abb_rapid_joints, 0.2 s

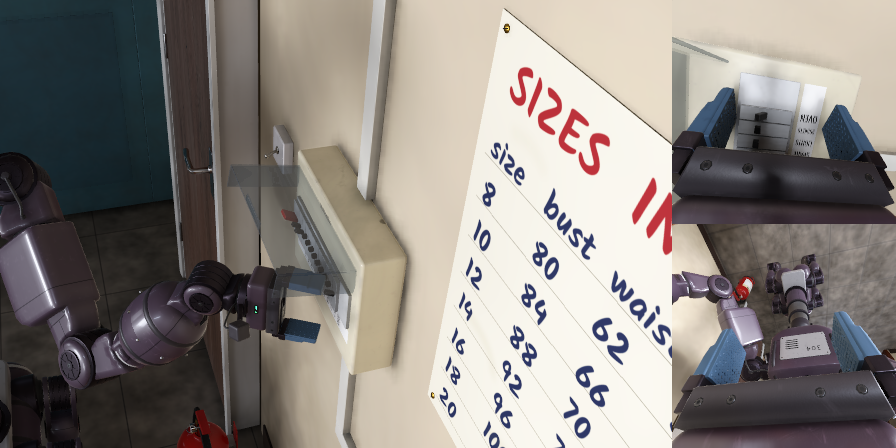R joints 149 39 -107 74 -29 98 -124, 459 21 1574, 0 0 -100, 0 -100 0, 94. L joints 51 17 50 97 -35 -52 91, 597 677 1357, 50 86 -3, 1 -4 -100, 94. Torso joints 324. Camera 1443 369 2227, -73 29 -61, 33 94 6
T_ROB_R: MoveAbsJ [149.3,39.5,-106.5,73.6,-29.5,98.1,-123.6], vmax, fine, tool0;
T_ROB_R: g_MoveTo 94.0;
T_ROB_L: MoveAbsJ [51.4,16.8,49.8,96.9,-35.4,-51.8,91.1], vmax, fine, tool0;
T_ROB_L: g_MoveTo 94.0;
Set_torso [324.0];

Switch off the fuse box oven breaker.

T_ROB_L: MoveAbsJ [51.3,17.7,49.4,96.3,-35.1,-53.2,91.7], vmax, fine, tool0;
